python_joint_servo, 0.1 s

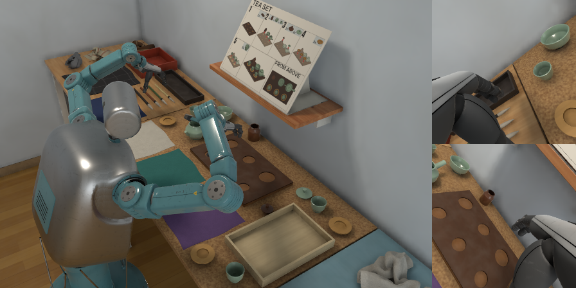R joints 145 52 -80 117 95 -88 51, 530 -181 219, 0 -1 -100, 96 28 0, 96, tips 15 -33 109, 21 127 109, 4 128 110. L joints 140 80 -84 107 82 -89 35, 560 439 172, 0 0 -100, -98 -17 0, 96, tips 15 12 123, 21 -106 124, 4 -106 125. Torso joints 57. Base. Camera -155 -1162 1098, 45 67 -59, 84 -55 1
right.servo_j([2.529, 0.909, -1.393, 2.042, 1.651, -1.544, 0.896])
right.gripper.move(0.096)
right.move_thumb(0.015, -0.033, 0.109)
right.move_index(0.021, 0.127, 0.109)
right.move_middle(0.004, 0.128, 0.110)
left.servo_j([2.443, 1.402, -1.471, 1.861, 1.426, -1.553, 0.603])
left.gripper.move(0.096)
left.move_thumb(0.015, 0.012, 0.123)
left.move_index(0.021, -0.106, 0.124)
left.move_middle(0.004, -0.106, 0.125)
torso.move(0.057)
base.move(0.000, 0.000, 0.000)

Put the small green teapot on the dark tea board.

right.servo_j([2.471, 0.807, -1.388, 2.012, 1.620, -1.469, 0.869])
right.move_thumb(0.015, -0.031, 0.111)
right.move_index(0.021, 0.124, 0.111)
right.move_middle(0.004, 0.124, 0.113)
left.servo_j([2.443, 1.403, -1.470, 1.860, 1.427, -1.552, 0.602])
